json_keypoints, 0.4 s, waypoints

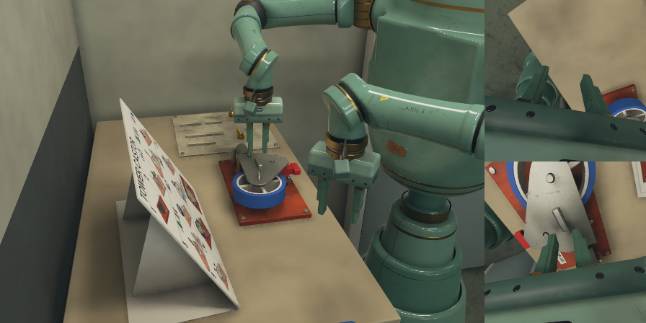R 416 -185 116, -1 0 -100, 87 -49 0, 23. L 449 156 144, -1 0 -100, 54 -84 0, 49. Base. Camera 938 689 625, -42 -77 -47, -88 48 0
{"right": {"points": [417.0, -184.3, 236.2, 397.6, -174.3, 116.2, 435.0, -195.1, 116.1]}, "left": {"points": [449.3, 156.3, 264.3, 467.3, 127.1, 144.2, 429.9, 185.3, 144.4]}, "base": [0.0, 0.0, 0.000]}

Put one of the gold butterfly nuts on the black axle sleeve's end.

{"right": {"points": [391.7, -251.0, 246.2, 379.5, -233.1, 126.2, 403.1, -268.7, 126.1]}, "left": {"points": [449.4, 155.8, 264.2, 467.5, 126.8, 144.1, 430.0, 184.9, 144.3]}, "base": [-0.2, 0.3, 0.000]}
